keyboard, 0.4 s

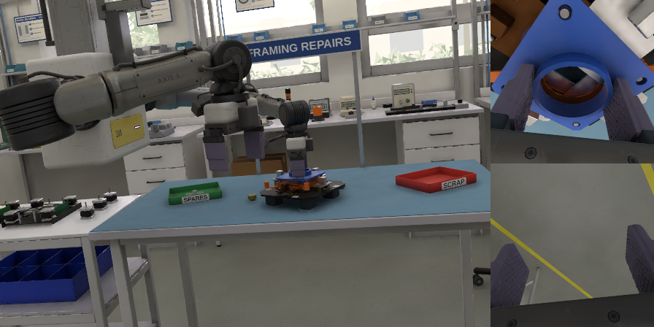R -32 155 934, 0 100 0, 63 0 78, 94. L 130 316 1545, 0 100 0, 21 0 98, 67. Base. Camera 412, -2 18 98, 99 12 0

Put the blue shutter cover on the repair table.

L> r16 x10
